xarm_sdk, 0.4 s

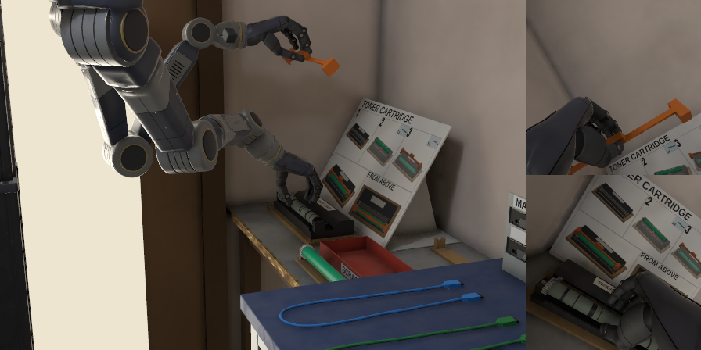R 553 216 68, 15 12 -98, 99 -1 15, 30, tips 15 24 124, 21 70 125, 4 68 125, -12 68 121, -28 71 110. L 561 219 406, 76 -9 -64, -65 0 -76, 7, tips 15 -36 124, 21 -57 126, 4 -58 125, -13 -59 121, -28 -54 109. Base. Camera -38 -1297 557, 30 92 -26, 95 -32 -1
right.set_servo_cartesian([552.6, 216.0, 67.7, 171.5, -7.2, 90.4])
right.set_gripper_position(263)
right.move_thumb(15.2, 24.5, 124.4)
right.move_index(21.0, 70.0, 125.5)
right.move_middle(3.9, 68.4, 125.2)
right.move_ring(-12.5, 68.2, 121.3)
right.move_little(-27.6, 70.6, 109.5)
left.set_servo_cartesian([561.5, 218.6, 406.0, -130.1, -3.3, -94.1])
left.set_gripper_position(61)
left.move_thumb(14.9, -35.6, 124.0)
left.move_index(21.0, -57.1, 126.2)
left.move_middle(4.4, -58.0, 125.4)
left.move_ring(-13.0, -59.0, 121.4)
left.move_little(-27.8, -53.6, 109.1)
base.move(0.0, 0.0, 0.0)

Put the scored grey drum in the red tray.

right.set_servo_cartesian([552.6, 215.3, 51.5, 171.9, -7.3, 90.3])
right.set_gripper_position(289)
right.move_thumb(15.3, 23.1, 124.4)
right.move_index(21.0, 71.1, 125.5)
right.move_middle(4.0, 70.6, 125.1)
right.move_ring(-12.4, 70.9, 121.3)
right.move_little(-27.7, 73.2, 108.7)
left.set_servo_cartesian([561.2, 218.4, 406.3, -130.1, -3.3, -94.1])
left.set_gripper_position(0)
left.move_thumb(15.5, -52.6, 118.0)
left.move_index(20.2, -44.6, 121.7)
left.move_middle(4.6, -53.6, 123.8)
left.move_ring(-12.6, -57.4, 120.9)
left.move_little(-27.7, -53.5, 109.1)
